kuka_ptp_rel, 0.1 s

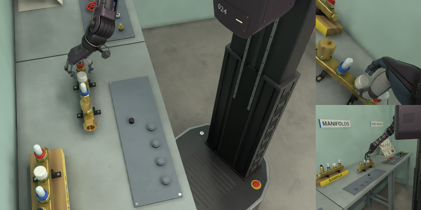R joints 36 70 -76 105 17 -52 91, 426 -351 117, 0 -1 -100, 91 -42 0, 43, tips 13 9 104, 20 65 105, 6 65 105, -8 33 55, -18 33 50. Torso joints 850. Base. Camera 786 499 1123, -38 -46 -80, -77 63 0

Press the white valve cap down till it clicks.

PTP_REL {A1 -0.26, A2 -0.34, A3 -0.03, A4 -0.46, A5 -0.38, A6 0.20, A7 0.22}
GRIP(37.5)
